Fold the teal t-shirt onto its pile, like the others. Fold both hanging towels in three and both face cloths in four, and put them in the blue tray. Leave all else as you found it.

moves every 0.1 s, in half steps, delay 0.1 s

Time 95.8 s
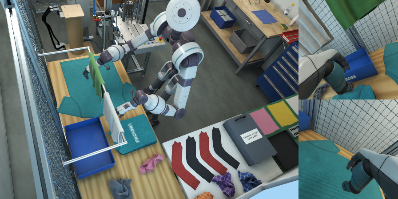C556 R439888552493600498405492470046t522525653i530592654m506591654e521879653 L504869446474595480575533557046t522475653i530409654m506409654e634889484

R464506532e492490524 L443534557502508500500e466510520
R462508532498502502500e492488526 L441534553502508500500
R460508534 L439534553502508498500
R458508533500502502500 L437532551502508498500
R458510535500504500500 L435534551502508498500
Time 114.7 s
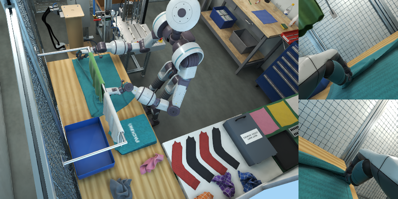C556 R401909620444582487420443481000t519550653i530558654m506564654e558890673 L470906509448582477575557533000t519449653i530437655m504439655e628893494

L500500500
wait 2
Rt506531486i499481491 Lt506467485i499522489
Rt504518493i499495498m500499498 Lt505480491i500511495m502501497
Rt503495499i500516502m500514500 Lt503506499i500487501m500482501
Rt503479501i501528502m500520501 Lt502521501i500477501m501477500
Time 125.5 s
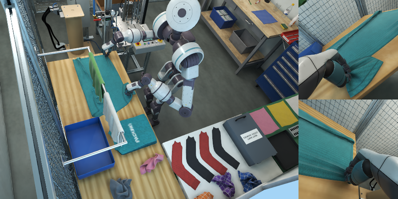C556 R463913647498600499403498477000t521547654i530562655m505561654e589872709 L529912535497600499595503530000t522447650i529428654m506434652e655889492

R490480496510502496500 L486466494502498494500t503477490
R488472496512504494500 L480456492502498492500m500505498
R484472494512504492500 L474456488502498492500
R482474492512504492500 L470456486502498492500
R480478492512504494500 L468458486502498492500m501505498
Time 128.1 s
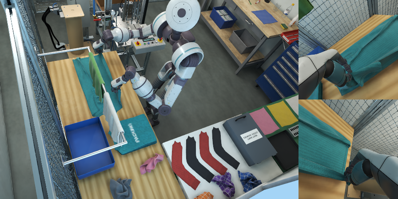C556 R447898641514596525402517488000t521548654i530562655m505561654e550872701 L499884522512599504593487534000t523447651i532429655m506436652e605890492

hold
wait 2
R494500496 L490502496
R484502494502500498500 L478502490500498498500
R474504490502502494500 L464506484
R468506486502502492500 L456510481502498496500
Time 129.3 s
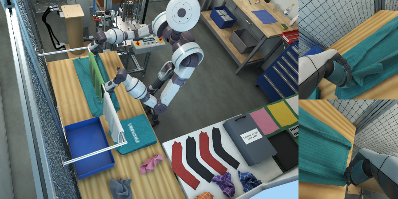C556 R437901637523593528404526492000t521548654i530562655m505561654e537872692 L485889515517598507591481537000t523447651i532429655m506436652e595888492

R476518490502502496500 L462532484502498498500
R478518492502502496500 L468538486502498498500
R482522492500502496500 L470540486500498498500
R484524494500500496500 L474544488500498498500
R488526496500500496500 L476544490500498498500
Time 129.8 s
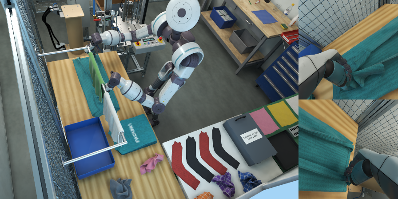C556 R431906634528592529405530494000t520548654i530561655m505561654e531872686 L475898511521597509590478538000t523447651i532429655m506436652e590887493

R490520498 L484538494502500498500
R494514498500502498500 L490526496e500498496
L496514498
R500502500
hold
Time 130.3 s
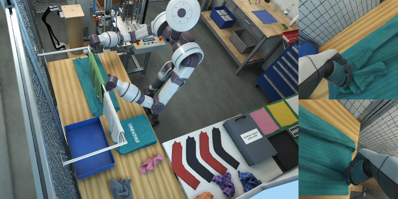C556 R429910634530591529406533495000t520548654i530561655m505561654e529873683 L472905510522597510589476538000t523447651i532429655m506436652e589886493

L500500500
hold
Rt505535485i498478490
Rt504523490i499488494m502498497 L500504500t501487494i497514494m500498499
Rt502501497i499508500m501513500 L500506500t499507501i498498499m500487502
Rt501485499i499519501m501520501 L500508500t498521503i498487500m500484502
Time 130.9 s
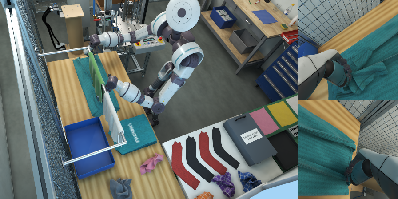C556 R429910634530591529406533495000t521548653i531563655m505563654e529873683 L472906510522597510589476538000t523447651i531428655m506435651e590886493

Rt501481500i499522499m500516500 L500506500t499524503i500485500m500482503
Rt500482501i500518499m500514500 L500506500t499519502
Rt500493500i500508499m500507500 L500506500t500508500i500495500
R498502498498498506500t500499500i500501500 L500504500498498502500t500501500i500499500
R496504496494496512500 L498500498498498504500i500501500
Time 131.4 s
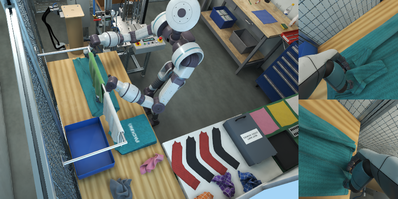C556 R429910634530591528405532495034t521530653i530586654m506585654e529873683 L472907510522597510589476538036t521470653i530414654m506415655e590887494

R492506494488492520500 L496494496498500506500
R484504492484492524500 L494490494496500508500
R478502490484492524500 L492490492494500510500
R472502486486492522500 L490488490496500512500
R468502484488494518500 L492486488496500512500
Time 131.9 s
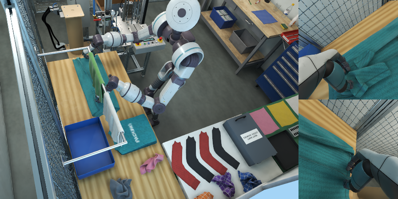C556 R424911631511598519402514486034t521531653i530585654m506585654e536875687 L470906508515599506590484539035t521470653i530415654m506415655e592887493

R468502484490494514500 L492484486496500512500
R472498480490494514500 L492482484494500512500
R478496478490492514500 L490478482494500512500
R488488474490492510500 L492478482496500512500
R494476474492494506500 L494480482496500510500
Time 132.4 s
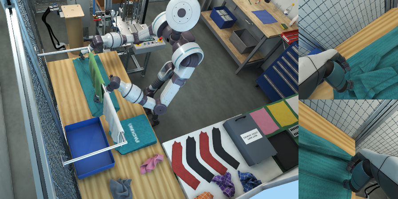C556 R417911625498599510402500479034t521531653i530585654m506585654e538876686 L467901504504600501592496540035t521470653i530415654m506415655e594887491

R500470474494494504500 L498486484496500508500
R502470474496494504500 L498488486498500508500
R504470476496496502500 L498488486498500506500
R504470478496496502500 L498488488498500506500
R502476482 L498490490498500504500
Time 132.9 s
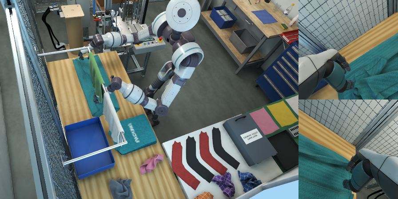C556 R417903618494600505403496475034t521531653i530585654m506585654e537876685 L466897499497600499592503540035t521470653i530415654m506415655e597887488

R502482486498498502500 L500496494498500502500
R502490492 L500496496
hold
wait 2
R498500498
R498500496 B500500499
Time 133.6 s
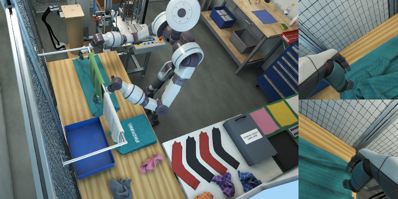C556 R417900616493600504404494473034t521531653i530585654m506585654e536876684 L466895498495600498592505540035t521470653i530415654m506415655e597886487

R498500492500498500500 B500500497
R498500488 B500500495
R498500484500498500500 B500501494
R496502480500496500500 B500501493
R496502476 B500501491
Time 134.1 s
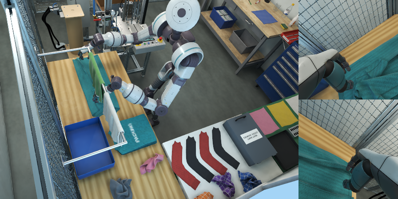C556 R417900616493600504404494473034t521531653i530585654m506585654e536877683 L465895500495600498592505539035t521470653i530415654m506415655e596886487

R496500472500496500500 B500501490
R494500470500496500500 B500501488
R492498468500494500500 B500501487
R494500464500494500500 B499501486
R492500460500494500500 B499501485
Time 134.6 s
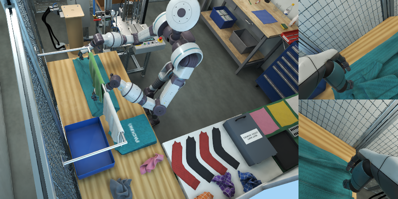C556 R417900615493600504404495473034t521531653i530585654m506585654e537877682 L462895505495600498593505535035t521470653i530415654m506415655e592886488

R493500456500494500500 B500501483
R493500454500492500500 B500502482
R491500450500492500500 B500502481
R491500448500492500500 B500502480
R491498446498492500500 B500502479
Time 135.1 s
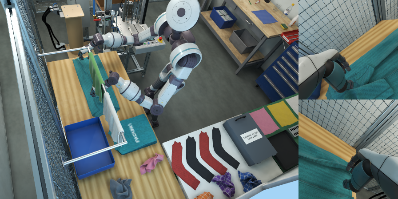C556 R417900615494600505404495473034t521531653i530585654m506585654e538877679 L458895514495600498595505529035t521470653i530415654m506415655e587886489

R491500444498492500500 B500502478
R491500442500490500500 B500502477
R491500440500490500500 B499502477
R489500440500490500500 B499502477
R489498438500490502500 B500502476
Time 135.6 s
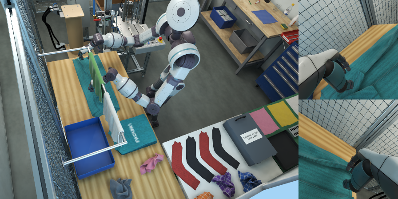C556 R417900615494600504404495473034t521531653i530585654m506585654e540878676 L453895526495600499598505521035t521470653i530415654m506415655e579886490

R489498436500490502500 B500502475
R489502436500490500500 B500502475
R489500434498490500500 B500502475
R489498434498490500500 B500502475
R491500434500490500500 B499502474
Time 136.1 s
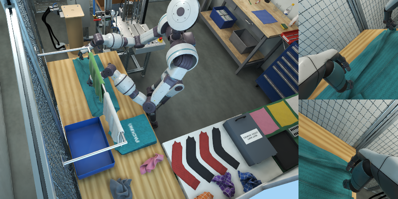C556 R417900615494600504404495473034t521531653i530585654m506585654e542877672 L449895540495600499599505512035t521470653i530415654m506415655e571886493

R489500434500490500500 B499502474
R489500436500490500500 B500502475
R489498436500490502500 B500502476
R489500438500490502500 B500502476
R491502438500490500500 B500503475
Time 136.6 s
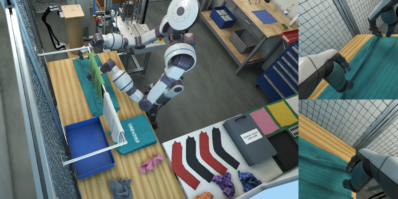C556 R417899616493600504404495473034t521531653i530585654m506585654e544877669 L446895555495600499600505503035t521470653i530415654m506415655e563886496

R491498440500492500500 B500503476
R491500440498492500500 B499502477
R491502442500490500500 B499501478
R491500446500490500500 B500502478
R489498448500492500500 B500502479
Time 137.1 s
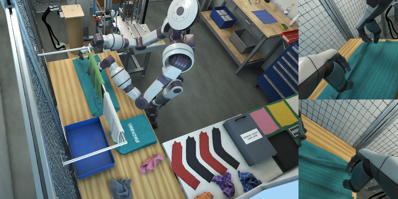C556 R417900615494600504404495473034t521531653i530585654m506585654e546876665 L444896568495600500600505494035t521470653i530415654m506415655e556886500

R491500448500492500500 B500502480
R491500448500492500500 L500502498 B500501482
R493498456500494502500 B500501482
R493500458498494502500 B500501483
R494502462498494500500 B500502484
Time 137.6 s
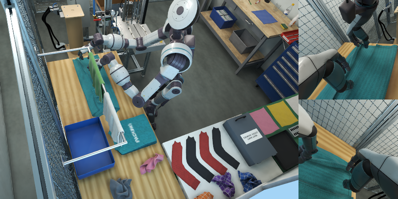C556 R417900616493600505404495473034t521531653i530585654m506585654e547875663 L444896580495600500599505487035t521470653i530415654m506415655e551886503

R492500464500494500500 B499502486
R494500466500494500500e486494490 B499501488
R496498470500496500500e488494492 B500501489
R496498476500496500500 B500501490
R494500480 B500501491
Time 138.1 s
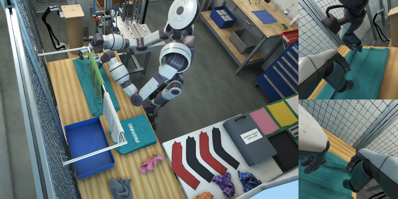C556 R417900616493600504404495473034t521531653i530585654m506585654e548874662 L444896588495600501598505482035t521470653i530415654m506415655e547886506

R496502482500498500500 B500500493
R498500486500498500500 B500500494
R498500490 B500500496
R498500494 B500501497
hold
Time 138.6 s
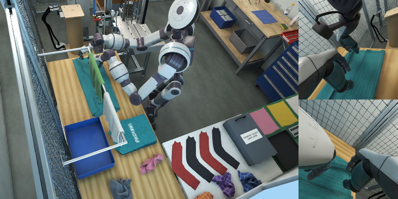C556 R417900616494600504404495474034t521531653i530585654m506585654e549873661 L445896592495600501598505480035t521470653i530415654m506415655e545886507

R500500496
hold
hold
hold
R504500508500502500500t500499500i500501500m500501500e504498512 L494500484t500501500i500499500m500499500
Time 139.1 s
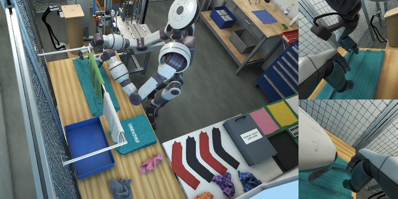C556 R417900616494600504404495474034t521531653i530585654m506585654e549873660 L445896592495600501598505479035t521470653i530415654m506415655e545886507

R508500518498506500500e508496526 L486500466500502500500
R516500530498510500500e513496542 L473500448500502502500
R524504538498514500500e522504538 L461502440502504502500
R529504542496518498500 L445504447502506502500
R533504542496520498500 L432500463502508502500
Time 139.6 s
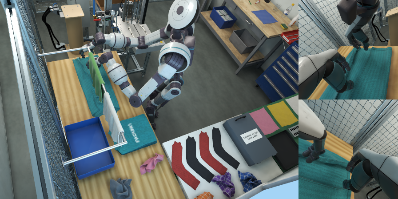C556 R420900622493600504402494481035t521530653i530586654m506586654e552873667 L439896583494600501597506478037t521471653i530414654m506414655e544884500

R536502540498524498500 L424502479500508502500
R540508534498528498500 L420506489500510502500
R540508530496528498500 L418506497502512504500
R538508528498530498500 L420506501502514504500
R534508522498532498500 L428510513500514502500
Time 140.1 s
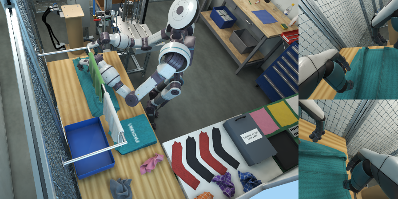C556 R430901631495600501400495503035t521530653i530586654m506586654e562879670 L419897577493600502595507469037t521471653i530414654m506414655e534878499

R528510518498532498500 L434512527500516502500
R520510516500530498500 L443514547500516500500
R516510512502528498500 L451514561500516500500
R512510508502526500500 L459512572500516500500
R508510506502524500500e498500498 L465514574500516500500
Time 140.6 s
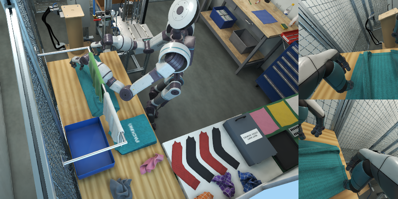C556 R437903637496600501405496531035t521530653i530586654m506586654e568884665 L403900586494600503589507456037t521471653i530414654m506414655e521870508

R504510502502524498500e490490514 L471514578500514500500
R502510504500522498500e488492508 L475516578498512500500
R500512500500518498500e492496498 L479518582498512498500
R500514498500514498500e492496500 L481518578498512496500
R498508498500512500500e490492506 L485512564498510498500
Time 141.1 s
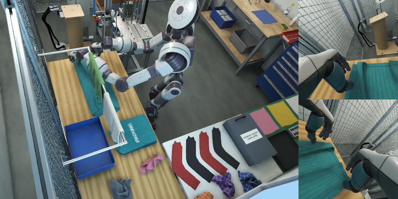C556 R439907638497600501413497550035t521530653i530586654m506586654e567883665 L395904606496600502583504445037t521471653i530414654m506414655e511863525

R500508500500510500500e492492510 L489510546498506498500
L496508524
hold
hold
hold
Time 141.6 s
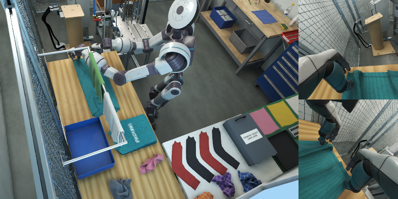C556 R438908638497600502417497556035t521530653i530586654m506586654e565882666 L392906616498600501580502440037t521471653i530414654m506414655e507858534

hold
hold
R500506500 L500504500
R500514498 L500512500
R500522498 L498520500
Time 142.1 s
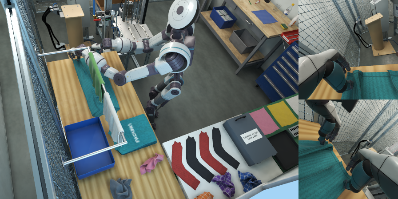C556 R438909637497600502417497555035t521530653i530586654m506586654e565882666 L392907616498600501580502440037t521471653i530414654m506414655e507859534

R500524498 L498522500
R500520498 L498516500
R500514498 L500512500
R500508500 L500508500
R500508500i500501500 L500508500
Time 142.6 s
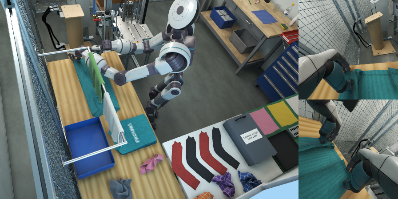C556 R438913637497600502417497555035t521530653i530586654m506586654e566883665 L392911616498600501580502440037t521471653i530414654m506414655e507859535

Rt501504500i500499500m500499500
Rt501507499i500496499m500498499 L498508500
Rt501508498i500495499m500497499
Rt501506499
Rt500502500i500499500m500499500
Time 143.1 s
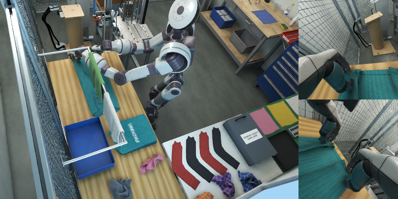C556 R439913637498600502417497555027t522536652i530582653m506584653e567883665 L392911616498600501580502440036t521470653i530414654m506414655e507859536

Rt500500501i500501501 Lt501500500
Rt500499501
Rt500498501m500500501
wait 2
Rt500501500i500499500m500498500 Lt500498500i500501500m500502500
R502506500t501511498i500493499m500495499 L500508498t500495500i500504500m500506500
R504506498t502522493i500486496m500492497 L502508496
R504508498t503529490i500481494m500490496 L504508496i500504500m500506500
R502506498i500485495m500491497 Lt500495500i500504500m500506500
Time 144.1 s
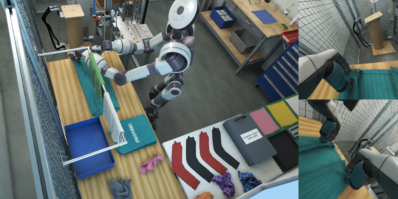C556 R439913636497600502417497555005t523550649i530573652m506577652e567883665 L393911616499600501580502440029t521468653i530417654m506419655e507859535

R502502496 L502508498i500504500m500506500
R504504496t502516494i499487496m501494499 L504508496t500496500i500505500m500506500
R504506496t502517493i499486495m501494499 L504508496t500495500i500505500m500506500
R504506496t502518493i499485495m500494499 L504508496t500495500i500505500m500506500
R506506496t502519492i500484494m500493498 L504508496t500495500i500505500m500506499
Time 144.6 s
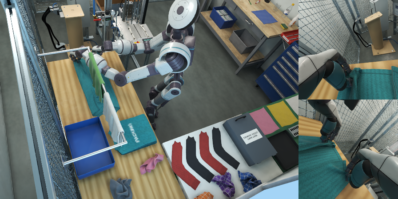C556 R440914636497600502417496555000t523552649i529573652m506572652e568884665 L393911615498600501580502440016t521463653i530424655m506428655e508860534

R506506496i500483494 L504510496t500495500i500505500m500506500
R502508498t502520492m501493497 L502510496t500495500i500505500m500506500
R500508498i499482494 L502508496t500495500i500506500m500505500
Rm500493497 L502508496t500494500i500506500m500505500
Rt502521491m500492497 L502510498t500494500i500506500
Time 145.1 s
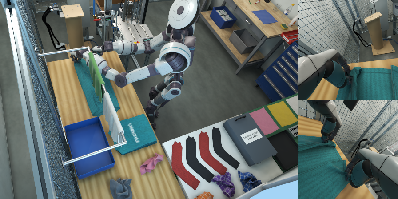C556 R441913635497600502417496555000t523552650i529573653m506571652e569884665 L395911614498600501580502440002t521456653i530431655m506437655e509861533

Rt502522491i500481493 Lt500494500i500507500
L500508500t500497499i500504499m500502499
Lt501485495i499511496m501505497
R500508500t502523490i500480492m500492497 Lt503472489i499518492m501509495
Lt505464484i499522489m501511493
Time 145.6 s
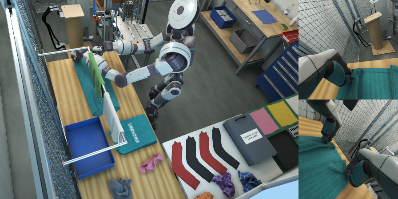C556 R441913635497600502417496555000t523552651i530572654m506570653e569884665 L395911614498600501580502440000t521454654i530439654m506440655e509862532

Lt505466485i498517491
hold
Rt502524489 Lm502510495
Lm503510495
Li497517491
hold
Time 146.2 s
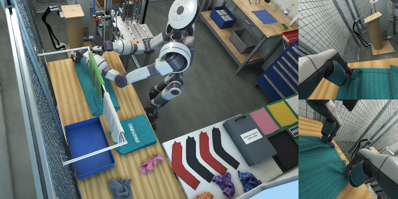C556 R441913635497600502417496555000t524552651i531572654m505569653e569884665 L395911614498600501580502441000t519450653i531441653m504440654e509862532

hold
Rm501492496 L500508500
R500506498 L500506500502500502500
R504496492502500502500m501492497 L504496494504500504500
R508482484506500506500 L506484486508500508500
R514464474508500512500i498480492 L512466474510500514500
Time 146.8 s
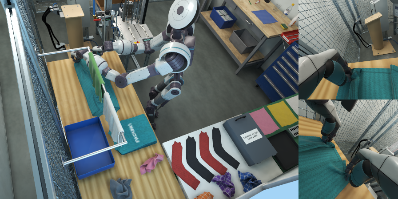C556 R441913635496600502417495555000t524551651i531572654m506568653e569884665 L395911614497600502580504441000t521450653i532441653m507439655e510863531

R520452464510500514500 L516452464512500516500
R527450458512498516500t502525489 L521450458514500516500
R525454456512498516500i500480492 L521454456514500518500
R523458456512498516500e510506496 L521458454514498516500
R523458454512498516500 L521460456514498516500
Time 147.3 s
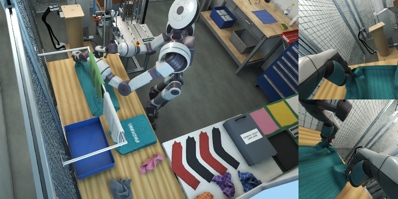C556 R446901626483598511418479554000t523551651i528571654m506567653e572886663 L399899605482598513579522442000t521450653i532441653m507439655e519870516

R523460454512498516500m500493497 L523460454512498516500
R525462450510496516500 L525462452512498516500
R525462450510496516500 L525462450512496514500
R525462452510496514500t503526489i501479492m501493497 L523464450512496514500
R523462452508496512500e496502488 L523462450510496514500
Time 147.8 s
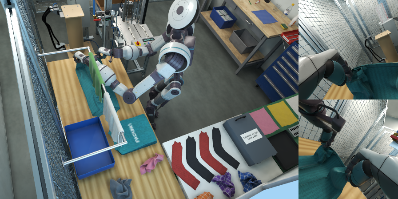C556 R451889614467592520421462548000t523551651i528571654m505567653e575888660 L404887593467592522575540448000t521450653i532441653m507439655e530876502

R523464450508496512500e494500488 L523464450510496514500
R523466450508496512500i497479491m501492496e494502484 L523466448510496514500
R523468450506496510500t501527488e496502480 L525468450510496514500
R521474458506496508500 L521476458508496510500
R514480470504498506500i500478491 L512482470506498508500
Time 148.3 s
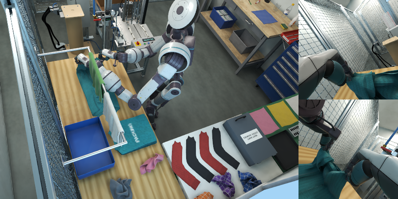C556 R457879601456586525425450542000t522552651i529571655m506566653e574889656 L410877580454584529571554455000t521450653i532441653m507439655e542880490

R506494486 L506494486
R500500496500500502500
hold
hold
hold
